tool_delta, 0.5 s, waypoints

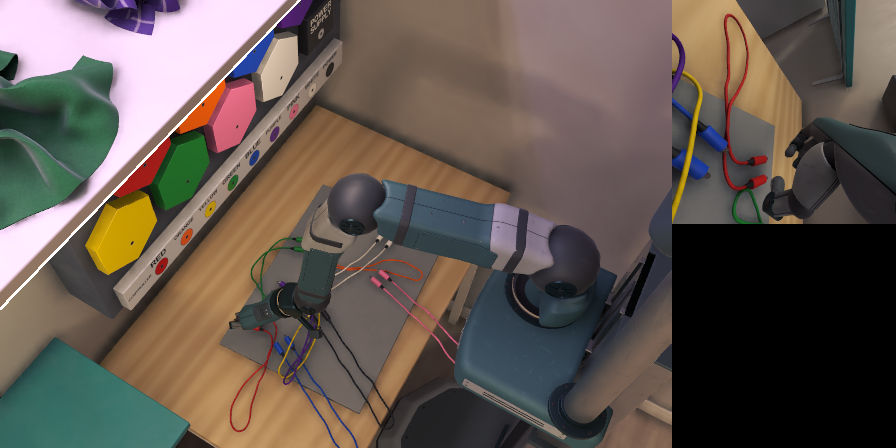R -167 1441 705, -18 87 47, -93 0 -35, 20, tips 17 23 107, 17 71 107, 6 44 74. Base. Camera 1493, 1 83 55, 100 -1 0

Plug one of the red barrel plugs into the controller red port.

R509501512500500500499t499500500i500500500m500500500 B500500500
